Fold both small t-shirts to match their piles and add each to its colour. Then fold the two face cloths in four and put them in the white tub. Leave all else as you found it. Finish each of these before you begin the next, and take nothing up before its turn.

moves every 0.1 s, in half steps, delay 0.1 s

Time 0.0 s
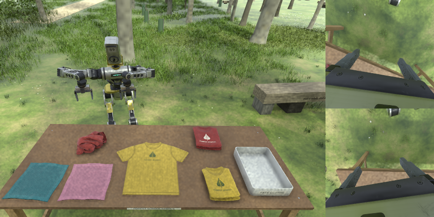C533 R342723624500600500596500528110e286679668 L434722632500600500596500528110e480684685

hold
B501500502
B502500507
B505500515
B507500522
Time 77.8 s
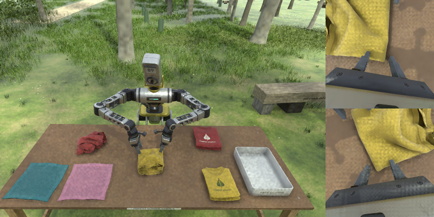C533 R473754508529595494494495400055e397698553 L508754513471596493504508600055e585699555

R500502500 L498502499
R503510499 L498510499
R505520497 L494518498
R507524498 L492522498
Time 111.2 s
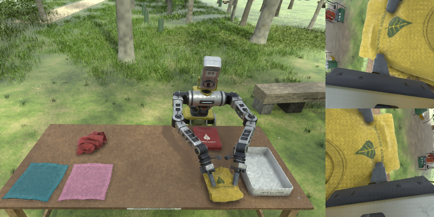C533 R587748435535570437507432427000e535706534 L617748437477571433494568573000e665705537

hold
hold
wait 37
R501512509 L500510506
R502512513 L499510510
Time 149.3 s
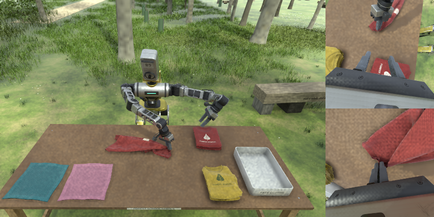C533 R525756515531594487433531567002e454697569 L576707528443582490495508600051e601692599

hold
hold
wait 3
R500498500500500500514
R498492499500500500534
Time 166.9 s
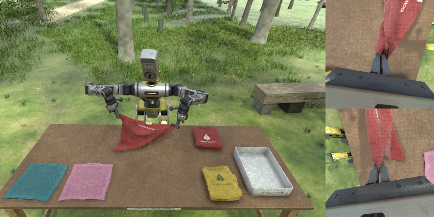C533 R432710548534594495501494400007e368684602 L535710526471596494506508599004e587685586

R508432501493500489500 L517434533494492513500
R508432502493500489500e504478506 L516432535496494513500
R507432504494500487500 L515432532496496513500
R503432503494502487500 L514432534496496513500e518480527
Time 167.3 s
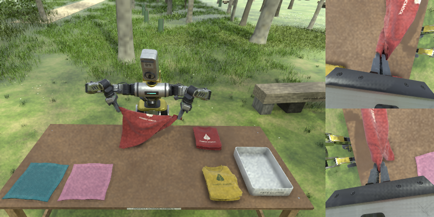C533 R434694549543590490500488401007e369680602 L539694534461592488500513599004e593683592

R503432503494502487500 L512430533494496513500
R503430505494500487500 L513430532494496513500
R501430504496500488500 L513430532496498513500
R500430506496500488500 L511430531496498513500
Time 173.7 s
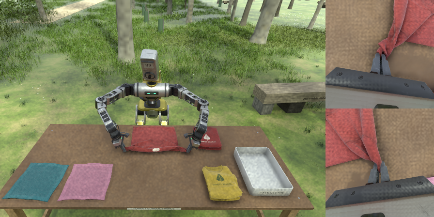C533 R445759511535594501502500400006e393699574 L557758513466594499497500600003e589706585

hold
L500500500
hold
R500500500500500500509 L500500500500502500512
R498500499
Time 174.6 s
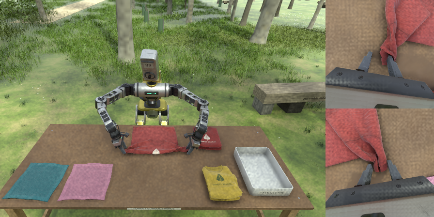C533 R444757511534594500501500400050e393699575 L558757513466594500498500600050e589705585

R480442502499500504500 L520442502499500496500
R482428503500498506500 L516430503500500494500
R492426506501500509500 L506426506501500492500
R504426514501500511500 L492426512501500490500
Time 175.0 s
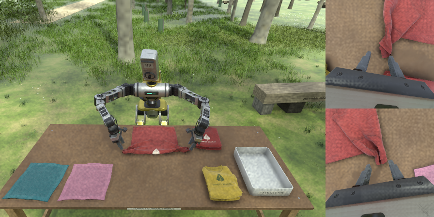C533 R441744512530595500502500400050e392692576 L560744514470595500498500600050e589699585

R511432523500500513497 L477432520501500485497
R520440530499500516500 L463440528501502484500
R525450533499500516495 L456448532501500484500
R531456535501500517500 L449456534501500484500
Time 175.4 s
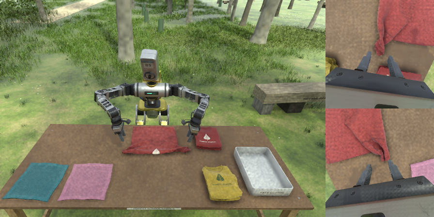C533 R445731518519598500502499400045e394684577 L554731520481598500498500600047e589692586

R529464533501500515500 L452464531501500485497
R524476525500500513500 L461476523499500489500
R514488515 L476486515500500494500
R508494507499500502500 L487494506
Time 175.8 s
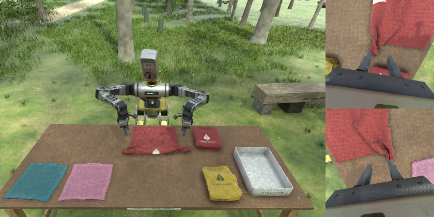C533 R450725523511599500502500400045e397679577 L546725525489599499498500600044e587688585

hold
R500500500
Re502492501
hold
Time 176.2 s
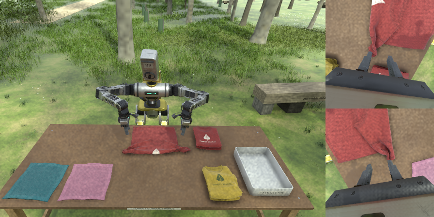C533 R450725523510599500502500400045e397678577 L545725525489599500498500600044e587688585

hold
hold
R511506506499494502497 L493506502501508498497
R526512511499486504493 L485512506499516496494
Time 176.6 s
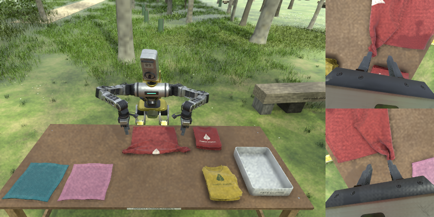C533 R451725524510599500503499400042e397678577 L545725525489599500500500600041e587688585

R539522515499478504500 L479522508497524495500
R546530519499474504496 L473532510497530495497
R548542522498474506500 L470544509498532493500
R548552520498474506500 L470552509498532493500
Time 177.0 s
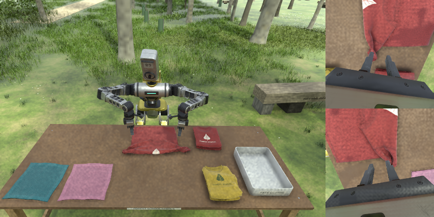C533 R460731527507600500520499402034e402679574 L539732527494600500520501598035e585690584

R546562515500474506500 L472562508497532495500
R542572514500474506500 L475572506500532494500e492522491
R535580507498476506500 L478580503500528494500e487522487
R528582505499480504500 L483582501499524496497
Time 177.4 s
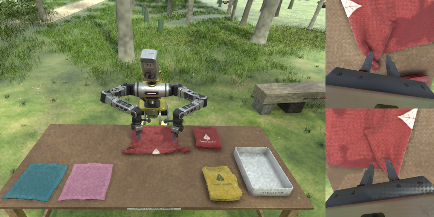C533 R469746530502600500538500408034e408685570 L534747528499600500542500591035e583695581

R518568502501488504500 L491568501499518497500
R508548501499494502500 L494548500501510498500
R503524499 L496524499
R500508500500498500500
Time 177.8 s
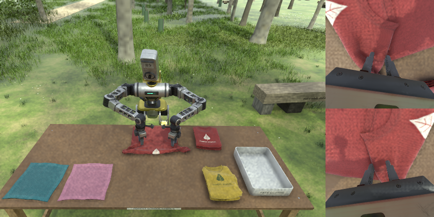C533 R471757530500600500544500410034e411690568 L532758528500600501550499587032e582699580

hold
hold
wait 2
R500502500 L500502500
R500508500 L500508500
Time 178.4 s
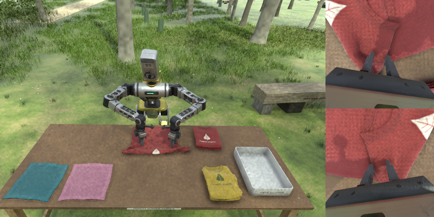C533 R471758530500600500545500411034e411690568 L532758528500600500550500587032e582699580

R500514500 L500514500
R500516500 L500514500
R500512500 L500512500
R500510500 L500510500
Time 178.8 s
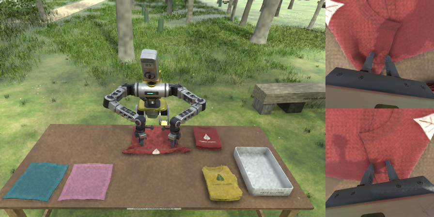C533 R471760530500600500545500411034e411692568 L532760528500600500550500587032e582701580

R500508500500500500497 L502508501
R500508500 L501506503
R500506500 L499506502
R500508500 L500506500
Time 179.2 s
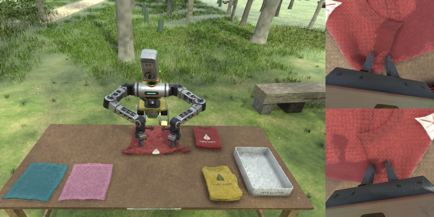C533 R472762530500600500545500411031e411692568 L532761528500600500549500587032e582701580

hold
R500508500
R500508500502500501490 L500506500500500500490
R501508498502500501490 L499506497500500500490
R501508498502500501495 L499508497501500498494
R501508498 L499508497
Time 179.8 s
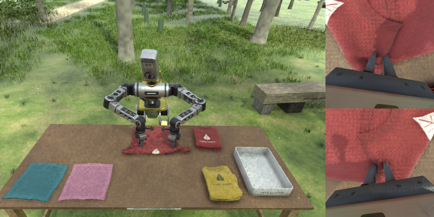C533 R472762530500600500545500411017e412693568 L532761528500600499549500587017e582701580

R501506498500500500492 L499506497502500501493
R501506496 L497508495
R501506496502500501495 L497508495502500501495
R502508494502500501495 L497506495501500498495
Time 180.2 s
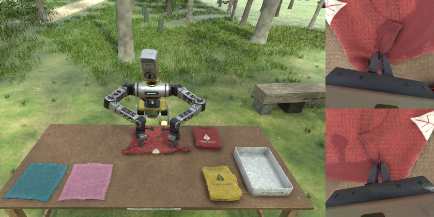C533 R472761529500600500545500410004e413693567 L532761527500600500550500587005e581701579

hold
R501506498 L499508497
hold
R501506498500500500490 L499506497500500500490
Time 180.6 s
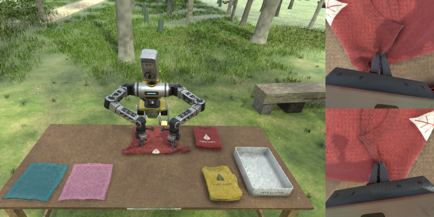C533 R472761529500600500544500410004e413693567 L531761527501600500549500587005e581701579

hold
hold
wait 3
R499494497501502498500 L499494502501496503500
R497478497 L499480504501492504500
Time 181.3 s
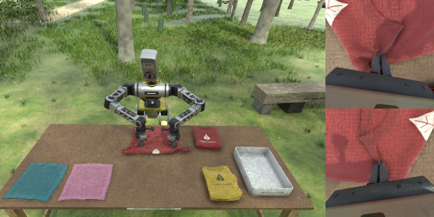C533 R472761528500600500544500410003e413693567 L531761527500600500548500588004e581701579

R496460499499504496500 L498460506500488506500
R496446499500508494500 L496446507500484506500
R496442499501510492500 L496442507502480507500
R496442499502510492500 L496442507502480507500
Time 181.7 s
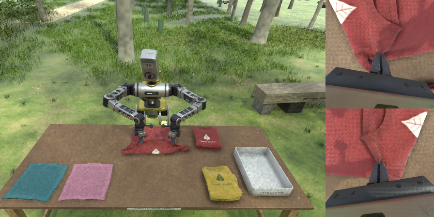C533 R472751528505600500539498408003e410689569 L531751528495600500538502592004e583698581

R494442500502510494500 L496442507502482507500
R496442501500512494500 L497442510502482507500
R495442503501514492500 L496442507501482509500
R494442504502514492500 L496442507502482507500
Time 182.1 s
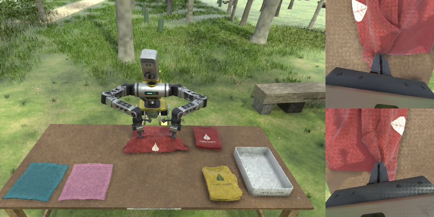C533 R471739528510599500531497405003e407684571 L530739530490599500525502597004e584693582

R496442505502516494500 L496442507502482507500
R496444505502518494500 L496444507502482507500
R495444509504518493500 L496444507502482507500
R493444508504518493500e489472513 L494444506504482508500
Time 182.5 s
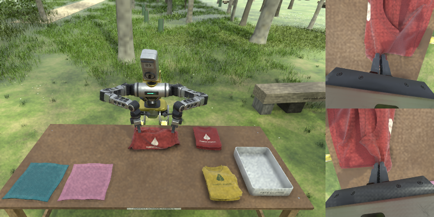C533 R470726530515599500519498402003e404680573 L529726532485599500512502599004e585689583

R494442511504520493500 L494442506504482508500
R494444511504520493500 L496446507504484506500
R495458509504518495500 L496456505503486505500
R498472506501512496500 L497470503501490504500
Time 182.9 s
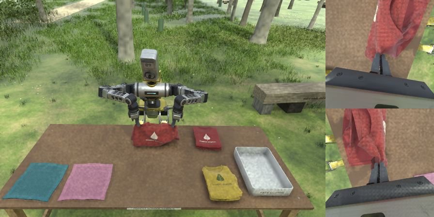C533 R468715532520598501505500400003e402675576 L528715533480598500501500600004e584685584

R501486504501506498500 L497484501
hold
L500500500
hold
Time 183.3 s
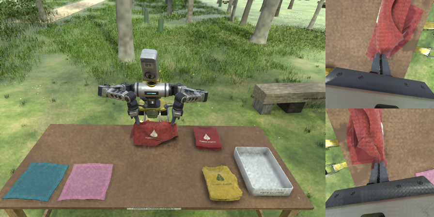C533 R468713532521598501502500400003e402674576 L527713533479598500499500600004e584684584

hold
hold
hold
hold
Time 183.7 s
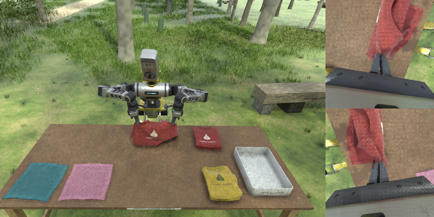C533 R468713532521598501502500400003e402674576 L527713533479598500499500600004e584684584

R500510487500502500500 L500514494501500498500
R500522475500504500500 L501530485501502498500
R502536463502506501500 L502546475499504496500e492512491
R502544456502508501500 L503554472497504495500e492514491
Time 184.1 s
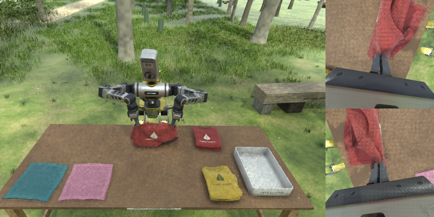C533 R469719526521598501499501400003e404676574 L528720530481598500501500600004e583686583

R500550454500508500500 L503558472497506495500e488518486
R501550452500506500500 L503560472499506496500e488522486
R501548452500506500500 L504558470500506494500
R500548454500508500500 L504560470498506493500
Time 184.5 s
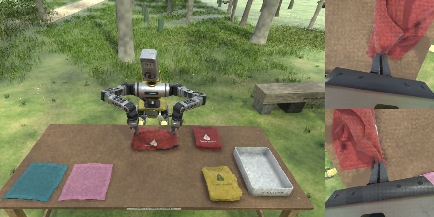C533 R469728518520598501495502400003e409682571 L528731524485599501505500600004e580690580

R502550454500508500500 L503560472498506493500
R502550454498508499500 L505560472498506493500
R504552455496506499500 L503560472498506493500
R502552454496506501500 L503560472499506491500
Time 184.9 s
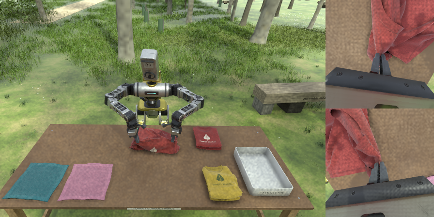C533 R469740507521598498490501401003e416688567 L529746517490600500510501599004e576695577

R502552454496508501500 L504560470501506492500
R504550455494508500500 L505560472501506492510
R504542463494506498500 L503548478500504494500
R502530473496504499500 L503534484499504496532
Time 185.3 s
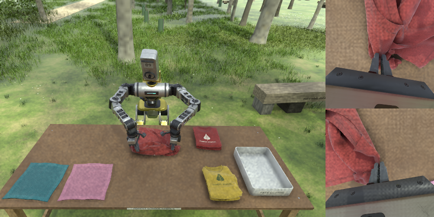C533 R470750498521598494485498401003e423695565 L530757512496600501514500599029e570700573

R501514485 L501514490499502497500
L503494497
L513468500499494502500
L523448501499490504500
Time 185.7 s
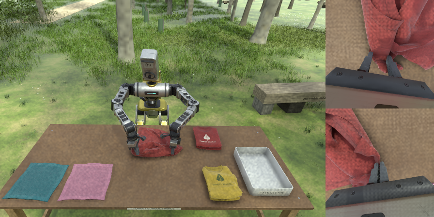C533 R470751497521598494485497401003e425696565 L531755511496600500513500599040e569700573

L527438501501488504500
L527436501501488504500
L527438502501488504500
L524438504499490504500
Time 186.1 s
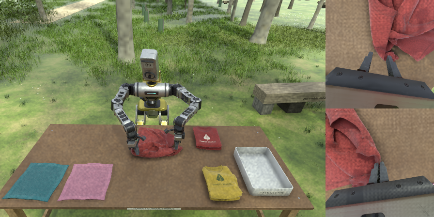C533 R470751497521598494485497401003e425696565 L537742511493600500505500600040e573694575

L522436505497490503500
L522438505497492503500
L517452506497494503500
L511466504497494503500
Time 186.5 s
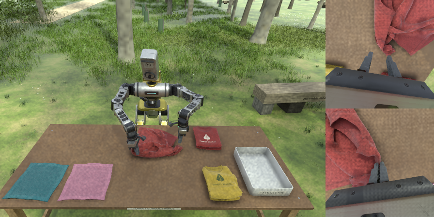C533 R470751497521598494485497401003e425696565 L541729512490599497498503600040e576689578

L506484502
L502494501500500500500
hold
hold
L490510499501502496503
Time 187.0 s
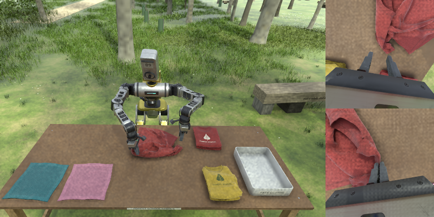C533 R470751497521598494485497401003e425696565 L542728513490599496497503600040e577688579

L482522498502502494508
L471536499503504490500
L469544498504504489504
L467550498506504489500
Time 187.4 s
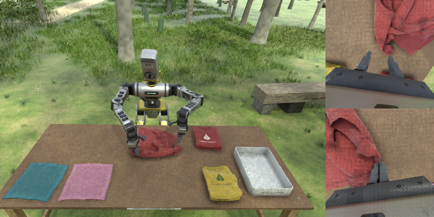C533 R470751497521598494485497401003e425696565 L537733512495600498500502600052e573690576

L473554498504502493500
L481556500501502496500
L489560501
L494560500501500498500
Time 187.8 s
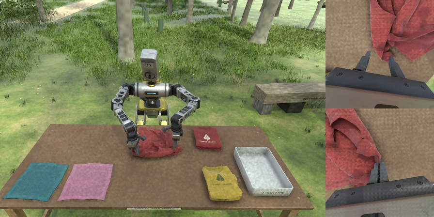C533 R470751497521598494485497401003e425696565 L532746512500600500502500600052e569695574

L498558499
L498546499
L499534502
L499516502
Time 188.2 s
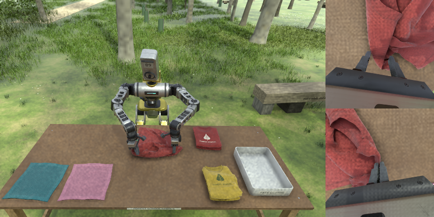C533 R470751497521598494485497401003e425696565 L532756512500600501501499600052e569700573

hold
hold
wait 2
L500500500500500500490
L500500500500500500490
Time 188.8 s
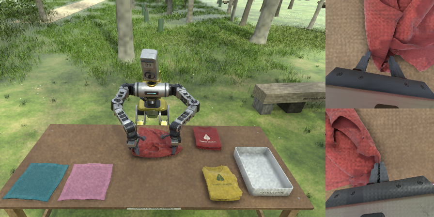C533 R470751497521598494485497401003e425696565 L532757512500600501501499600046e569700573

L500500500500500500490
L500500500500500500490
L500500500500500500490
L500500500500500500490
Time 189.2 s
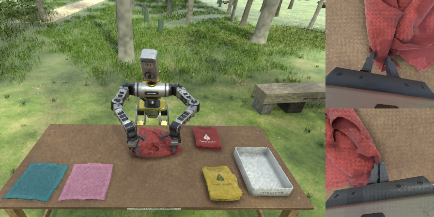C533 R470751497521598494485497401003e425696565 L532757512500600501501499600026e569700573

L500500500500500500490
L500500500500500500490
L500500500500500500492
L500500500500500500494
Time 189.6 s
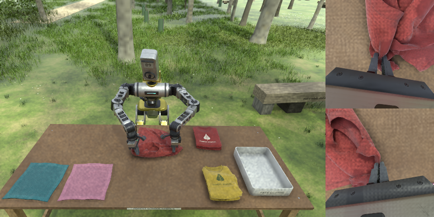C533 R470751497521598494485497401003e425696565 L532757512500600501501499600007e569700573

hold
hold
hold
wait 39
R499488508 L501486504499500502500e506486502
